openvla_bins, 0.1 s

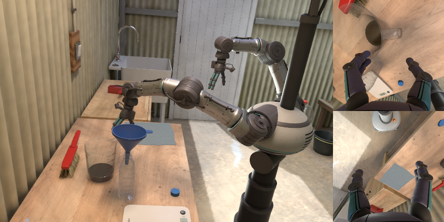R 218 -110 1175, -8 92 38, -68 23 -69, 83, tips 0 -50 96, 8 49 97, -8 49 97. L -172 79 1069, -28 91 30, 67 -4 74, 59, tips 0 36 96, 8 -35 97, -8 -35 97. Camera 676, 8 -92 -38

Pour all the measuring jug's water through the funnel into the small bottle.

128 128 128 128 128 128 255 128 128 128 128 128 128 128 128 128 123 128 131 144 121 131 183 128 128 128 128 128 128 128 128 128
